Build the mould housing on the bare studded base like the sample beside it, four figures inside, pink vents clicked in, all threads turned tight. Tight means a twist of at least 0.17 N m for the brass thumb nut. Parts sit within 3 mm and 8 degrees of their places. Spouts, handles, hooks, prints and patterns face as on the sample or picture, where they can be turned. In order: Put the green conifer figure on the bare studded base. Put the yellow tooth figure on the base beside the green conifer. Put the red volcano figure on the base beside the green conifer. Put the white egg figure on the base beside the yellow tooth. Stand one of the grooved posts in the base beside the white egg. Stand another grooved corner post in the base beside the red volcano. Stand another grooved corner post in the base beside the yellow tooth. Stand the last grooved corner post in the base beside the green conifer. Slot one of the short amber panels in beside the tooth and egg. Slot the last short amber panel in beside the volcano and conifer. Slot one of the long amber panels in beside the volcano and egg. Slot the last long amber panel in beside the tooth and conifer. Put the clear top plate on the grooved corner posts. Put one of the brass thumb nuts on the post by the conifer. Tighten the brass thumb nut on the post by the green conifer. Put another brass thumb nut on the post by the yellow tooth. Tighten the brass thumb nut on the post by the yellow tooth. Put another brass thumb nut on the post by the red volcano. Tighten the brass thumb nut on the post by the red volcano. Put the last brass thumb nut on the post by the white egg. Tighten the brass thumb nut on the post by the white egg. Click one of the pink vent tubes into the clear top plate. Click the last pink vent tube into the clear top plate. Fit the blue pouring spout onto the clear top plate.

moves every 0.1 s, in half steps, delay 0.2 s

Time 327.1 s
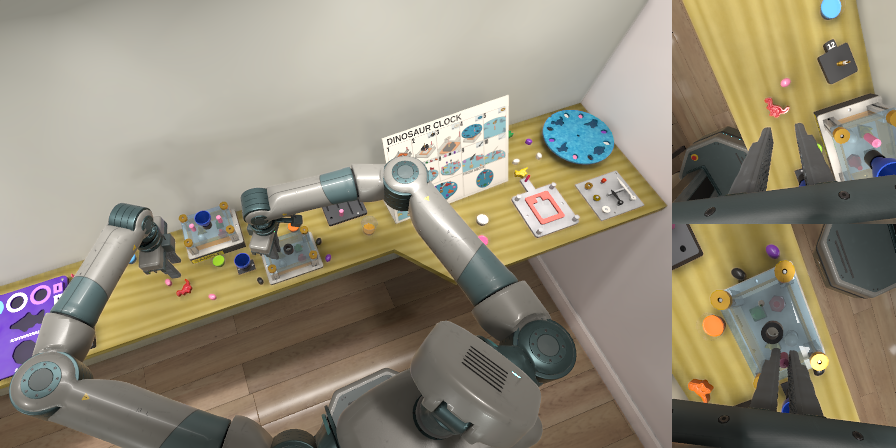C562 R447781372499600501480501402011e532707381 L384767356500600500484500599031e374691272

R504512499
R504510499
hold
hold
hold
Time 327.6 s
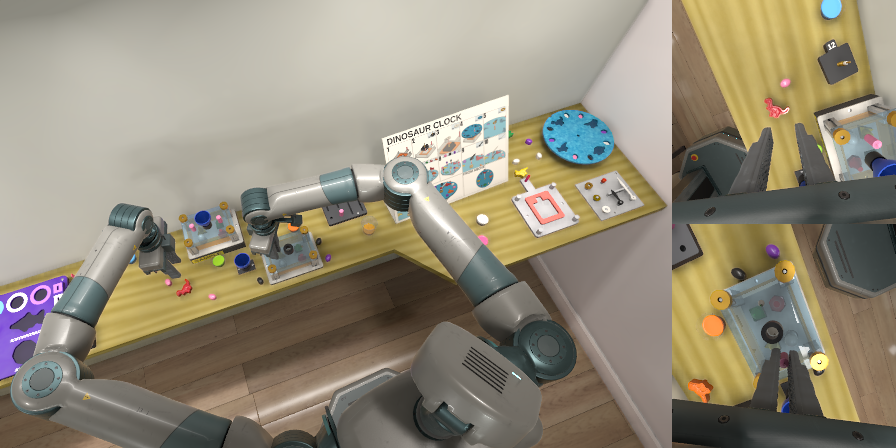C562 R447781372500600500481500402011e532707381 L384768356500600500484500599031e374692272

hold
hold
R504502499
R504494499
hold
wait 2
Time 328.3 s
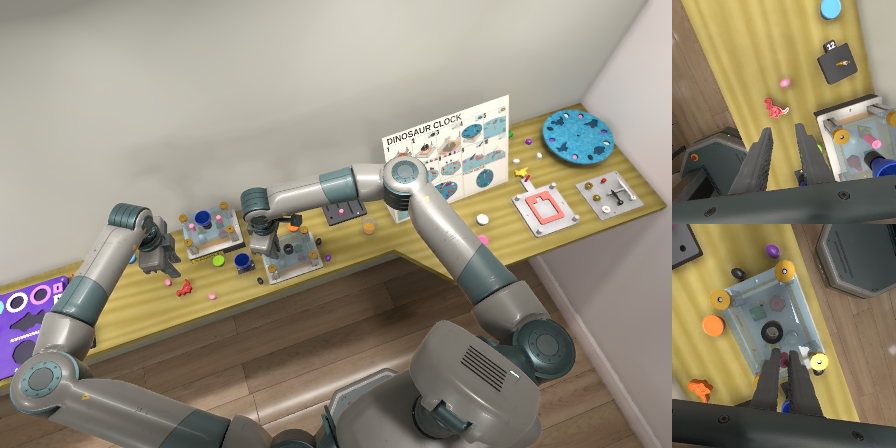C562 R447780372500600500481500402011e532707381 L384768356500600500484500599031e374692272

hold
hold
hold
R501508498
R501520498
R503536497
